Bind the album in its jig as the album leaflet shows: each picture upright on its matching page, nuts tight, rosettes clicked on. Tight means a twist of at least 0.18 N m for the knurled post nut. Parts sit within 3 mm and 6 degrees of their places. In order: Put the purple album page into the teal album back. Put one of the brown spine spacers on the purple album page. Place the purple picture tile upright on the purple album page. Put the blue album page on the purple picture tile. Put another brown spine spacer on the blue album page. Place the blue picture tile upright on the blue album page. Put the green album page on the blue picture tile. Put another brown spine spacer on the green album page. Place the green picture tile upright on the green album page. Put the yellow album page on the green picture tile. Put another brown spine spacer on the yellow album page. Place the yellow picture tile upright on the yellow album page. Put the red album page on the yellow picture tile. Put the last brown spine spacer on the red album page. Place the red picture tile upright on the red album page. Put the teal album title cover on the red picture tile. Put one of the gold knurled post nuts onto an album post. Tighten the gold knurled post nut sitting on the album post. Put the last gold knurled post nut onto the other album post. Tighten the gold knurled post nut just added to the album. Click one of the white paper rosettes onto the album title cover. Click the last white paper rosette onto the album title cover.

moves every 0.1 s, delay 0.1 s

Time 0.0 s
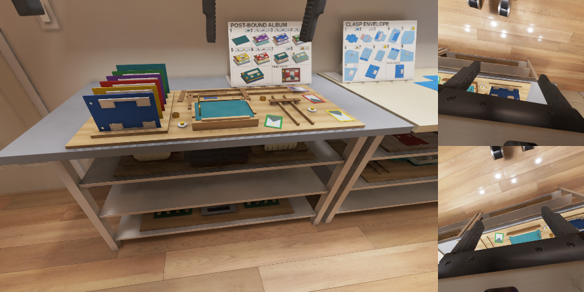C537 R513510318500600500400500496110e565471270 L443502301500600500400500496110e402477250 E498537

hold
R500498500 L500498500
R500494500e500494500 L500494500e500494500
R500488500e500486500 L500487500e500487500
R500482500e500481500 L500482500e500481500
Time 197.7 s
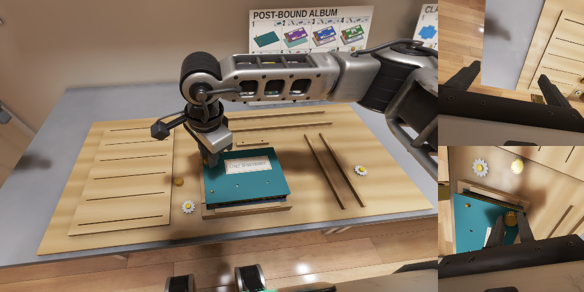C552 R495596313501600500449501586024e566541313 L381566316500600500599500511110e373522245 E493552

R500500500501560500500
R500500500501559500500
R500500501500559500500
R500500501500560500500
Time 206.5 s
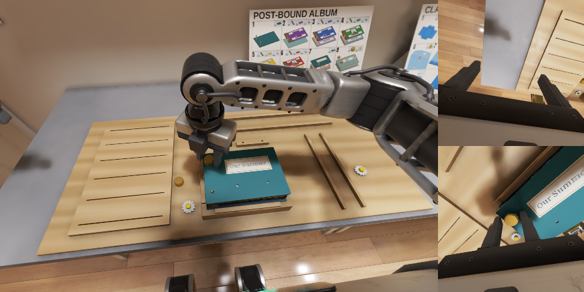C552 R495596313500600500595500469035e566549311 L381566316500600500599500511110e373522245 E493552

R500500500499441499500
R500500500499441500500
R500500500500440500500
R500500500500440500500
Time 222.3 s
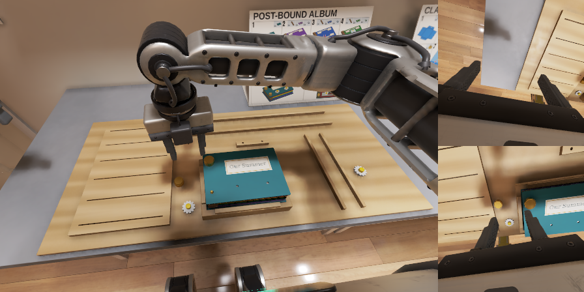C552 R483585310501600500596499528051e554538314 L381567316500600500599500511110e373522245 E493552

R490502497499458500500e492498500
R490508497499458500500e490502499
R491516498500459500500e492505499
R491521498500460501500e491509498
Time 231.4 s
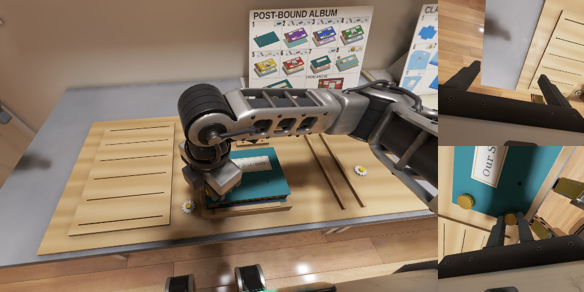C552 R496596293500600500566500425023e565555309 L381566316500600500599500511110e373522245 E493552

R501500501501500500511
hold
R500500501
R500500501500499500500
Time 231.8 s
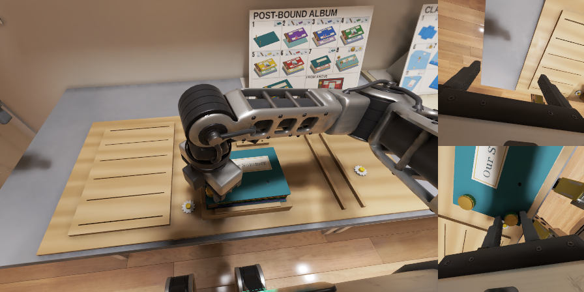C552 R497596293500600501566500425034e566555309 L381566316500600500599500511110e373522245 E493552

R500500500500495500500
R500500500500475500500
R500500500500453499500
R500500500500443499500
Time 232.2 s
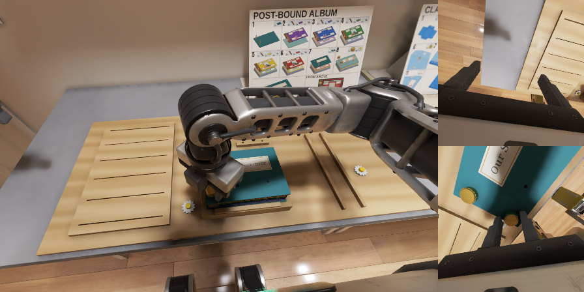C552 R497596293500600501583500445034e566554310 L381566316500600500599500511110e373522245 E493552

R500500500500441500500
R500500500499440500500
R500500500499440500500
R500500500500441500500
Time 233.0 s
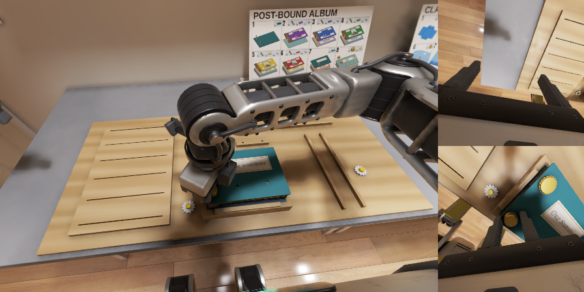C552 R497596293500600500537500593034e566545312 L381566316500600500599500511110e373522245 E493552

R500500500500441499500
R500500500500440499500
R500500500500440500500
R500500500499441500500
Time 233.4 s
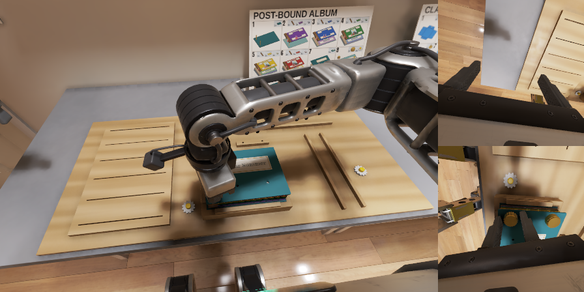C552 R497596293501600501451500587034e566541313 L381566316500600500599500511110e373522245 E493552

R500500500499441500500
R500500500500440500500
R500499500500440500500
R500500500500441499500
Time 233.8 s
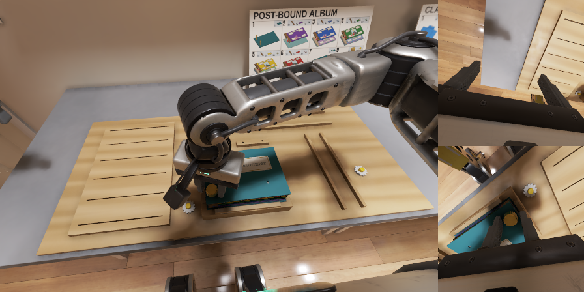C552 R497596293500600500401500516034e566538313 L381566316500600500599500511110e373522245 E493552

R500500500500441499500
R500500500500440500500
R500500500500440500500
R500500500500441499500
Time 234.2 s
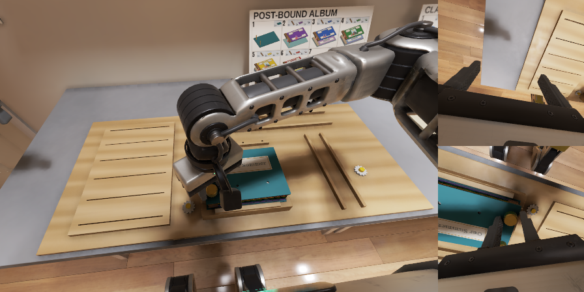C552 R497596293500600500426500433034e565535314 L381566316500600500599500511110e373522245 E493552

R500500500500445499478
R500500500500465500500
R500500500500487500500
hold
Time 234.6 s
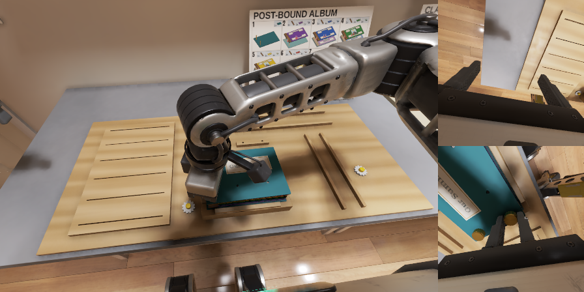C552 R497596293500600501479501402024e565533314 L381566316500600500599500511110e373522245 E493552

R500500500500504500500
R500500500500525500500
R500500500500547500500
R500500500500558501500e502501500
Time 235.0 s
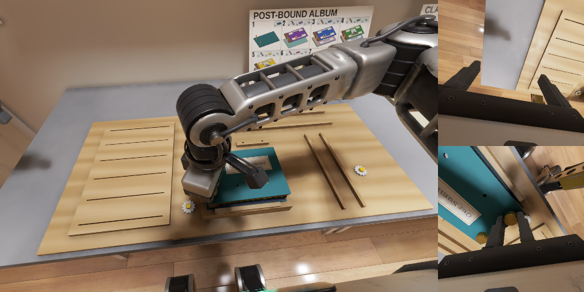C552 R497596293501600501457501410024e565534314 L381566316500600500599500511110e373522245 E493552

R500500500500560501500
R500500500500560500500
R500500500500559501500
R499500500500559501500
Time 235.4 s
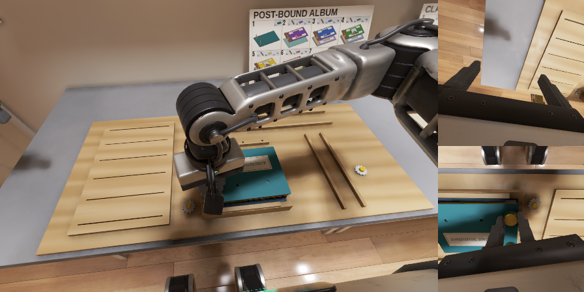C552 R497596293501600501403501477024e565535314 L381566316500600500599500511110e373522245 E493552

R499500500500560501500
R499500500500560501500
R499500500500559501500
R499500500501559501500
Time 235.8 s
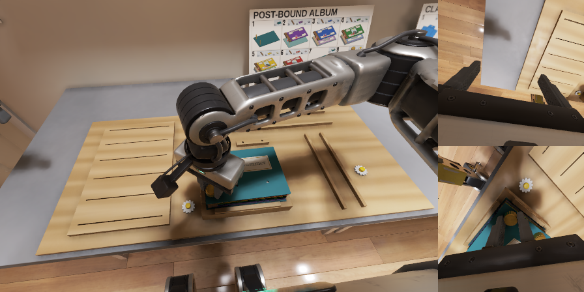C552 R497596293501600500421500561024e565538313 L381566316500600500599500511110e373522245 E493552

R499500500501560501500
R499500500501560501500
R499500500501560501500
R499500501501560501500
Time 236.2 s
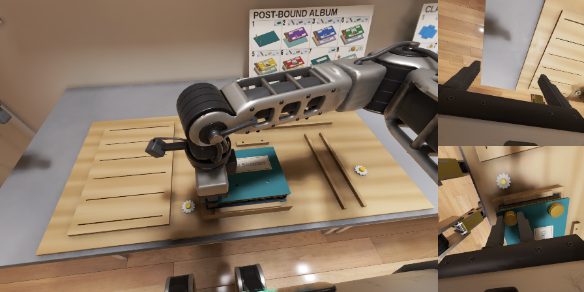C552 R497596293501600500498500600024e566541313 L381566316500600500599500511110e373522245 E493552

R499500501501560501500
R499500501501559501500
R499500501501559501500
R499500501500560500500
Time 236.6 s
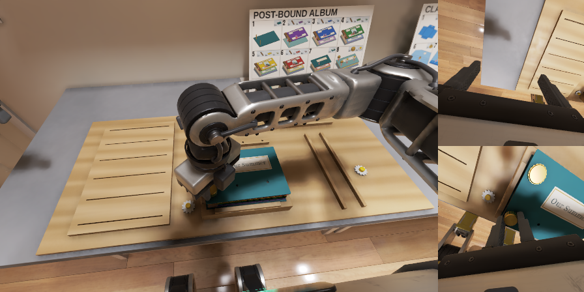C552 R497596293500600500576500565024e566545312 L381566316500600500599500511110e373522245 E493552

R499500501500560500500
R499500501501560500500
R500500501501560500500
R500500501501559501500
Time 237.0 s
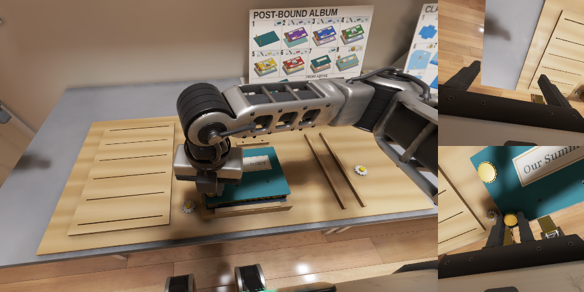C552 R496596293501600500598499481024e566550311 L381566316500600500599500511110e373522245 E493552

R500500501501555500500
R500500501500535500500
R500500501500513500500
hold
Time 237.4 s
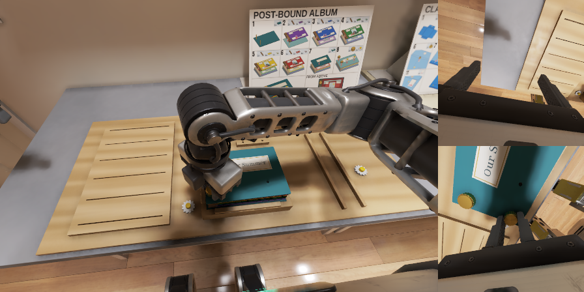C552 R496596293500600500567500426024e565554310 L381566316500600500599500511110e373522245 E493552

hold
R500500501500500500510
hold
hold
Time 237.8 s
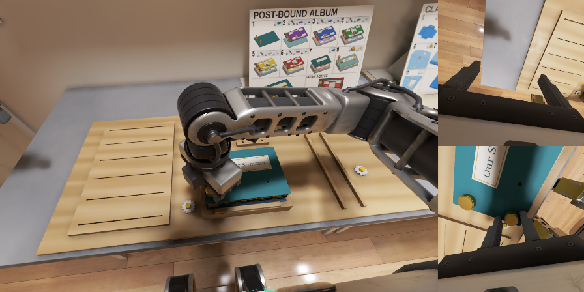C552 R496596293500600500566500425034e565554309 L381566316500600500599500511110e373522245 E493552

hold
R500500500500495500500
R500500500500475500500
R500500500500453500500
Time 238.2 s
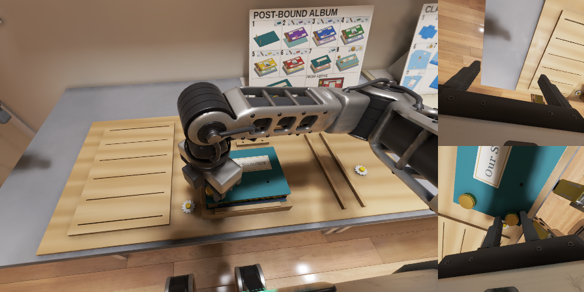C552 R496596293500600500572500430034e565554309 L381566316500600500599500511110e373522245 E493552

R500500500500442500500e501485504
R500500500500441500500
R500500500500441500500
R500500500500440500500
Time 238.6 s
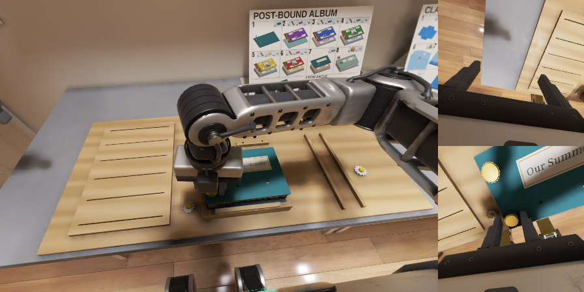C552 R496596293500600500600500507034e566549311 L381566316500600500599500511110e373522245 E493552

R500500500500440500500
R500500500500441500500
R500500500500441499500
R500500500500440499500
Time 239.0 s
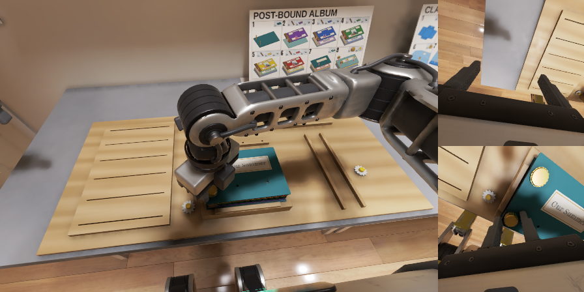C552 R496596293500600500557500582034e566545312 L381566316500600500599500511110e373522245 E493552

R500500500500440500500
R500499500500441500500
R500500500499441500500
R500500500499440499500
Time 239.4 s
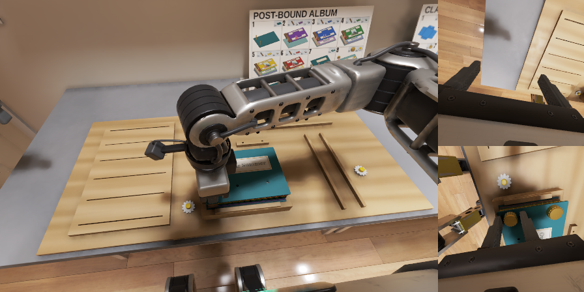C552 R496596293500600501471499596034e566541313 L381566316500600500599500511110e373522245 E493552

R500500500500440500500
R500500500500440500500
R500500500500441500500
R500500500500441500500
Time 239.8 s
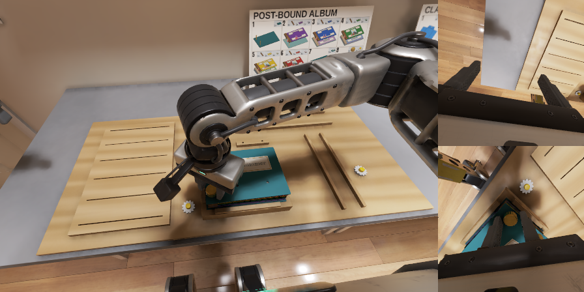C552 R496596294500600501407500537034e566538313 L381566316500600500599500511110e373522245 E493552

R500500500500440499500
R500499500500440499500
R500500500500441499500
R500500500500441500500
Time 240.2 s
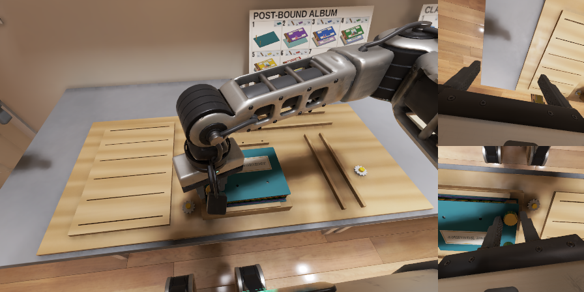C552 R496596293500600501413501451034e565535314 L381566316500600500599500511110e373522245 E493552

R500500500499440500500
R500500500500444499478
R500500500500465499500
hold
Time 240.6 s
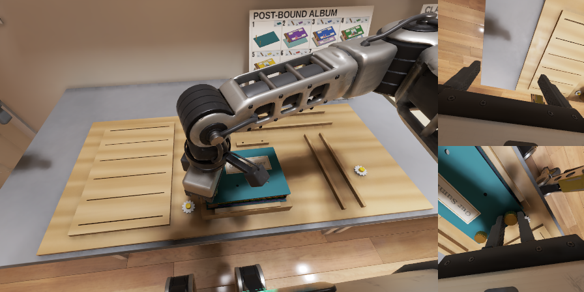C552 R496596293500600501477501403025e565533314 L381566316500600500599500511110e373522245 E493552

hold
R500500500500504500500
R500500500500525501500
R500500500500547501500
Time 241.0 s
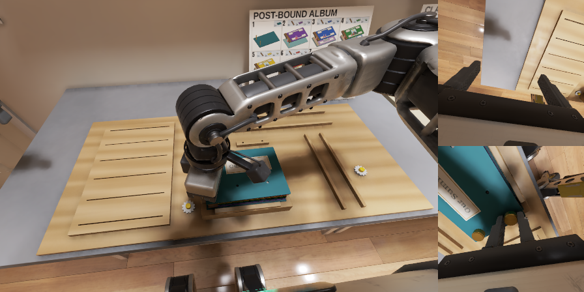C552 R496596293501600500479501402024e565533314 L381566316500600500599500511110e373522245 E493552

R500500500500557500500
R500500500500559500500
R500500500500560500500
R500500500500560501500e500503499
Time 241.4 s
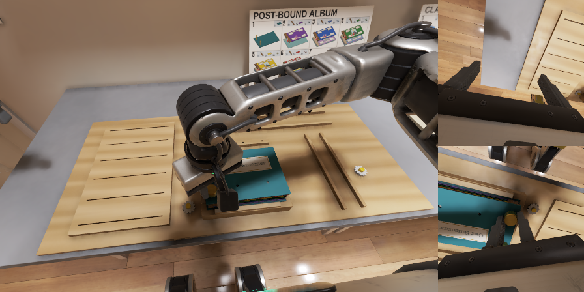C552 R497596293501600500411501455024e565535314 L381566316500600500599500511110e373522245 E493552

R500500500501560501500
R500500500500560501500
R499500500500559501500
R499500500500559500500
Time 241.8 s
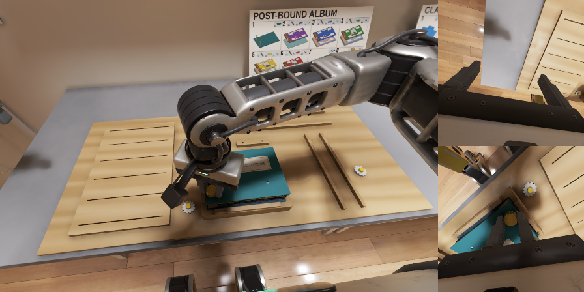C552 R497596293500600500409500542024e566538313 L381566316500600500599500511110e373522245 E493552

R499500500500560501500
R499500500500560501500
R499500500501560501500
R499500500501560500500
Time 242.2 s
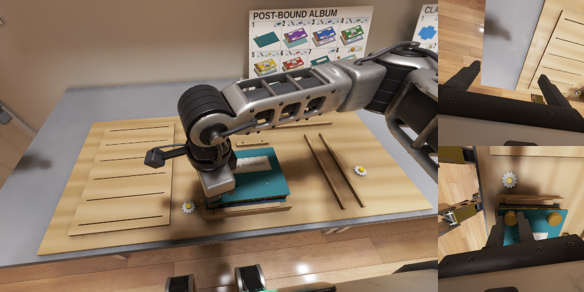C552 R497596293500600500476500597024e566541313 L381566316500600500599500511110e373522245 E493552

R499500501501559500500
R499500501501559501500
R499500501501560501500e501506499
R499500501501560501500
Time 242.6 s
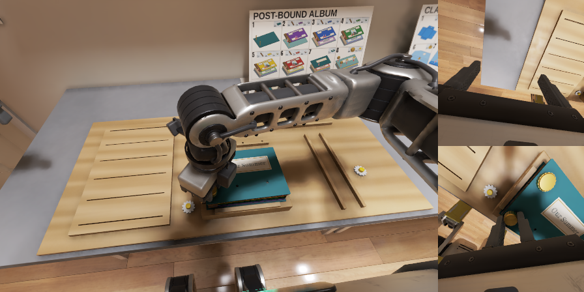C552 R497596293501600500560500580024e566545312 L381566316500600500599500511110e373522245 E493552

R499500501501560500500
R499500501501560500500
R499500501501560501500
R500500501501559501500
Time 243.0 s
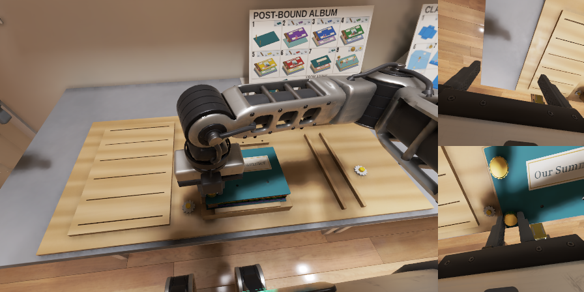C552 R497596293501600500600499503024e566548311 L381566316500600500599500511110e373522245 E493552

R500500501500559501500
R500500501500556500500
R500500501500535500500
R500500501500513500500
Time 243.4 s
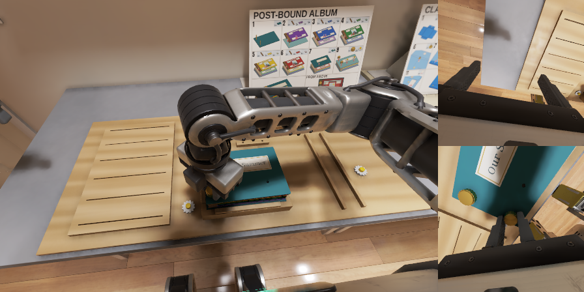C552 R496596293500600500570500429024e566553310 L381566316500600500599500511110e373522245 E493552

hold
hold
R500500501500499500510
hold
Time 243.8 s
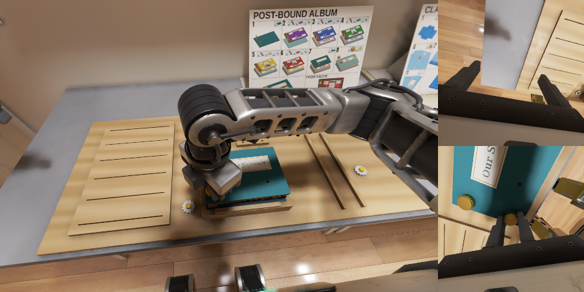C552 R496596293500600500566500425024e566554310 L381566316500600500599500511110e373522245 E493552

hold
hold
R500500499500496500500
R500500500500475500500
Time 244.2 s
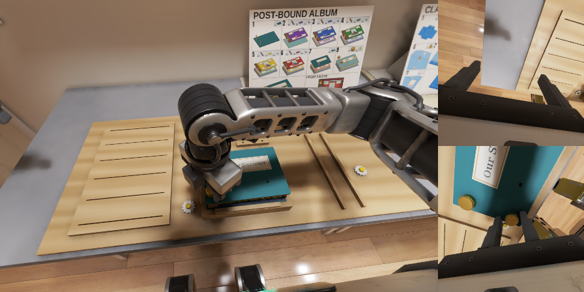C552 R496596293500600500567500426034e566554309 L381566316500600500599500511110e373522245 E493552

R500500500500453500500
R500500500500443500500
R500500500500441499500
R500500500500440499500
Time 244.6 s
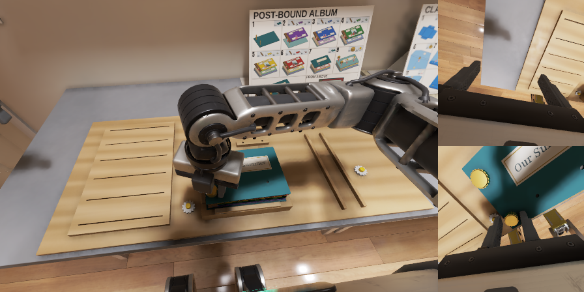C552 R496596293500600500597500474034e566551310 L381566316500600500599500511110e373522245 E493552

R500500500500440500500
R500500500500440500500
R500500500500441500500
R500500500499441500500
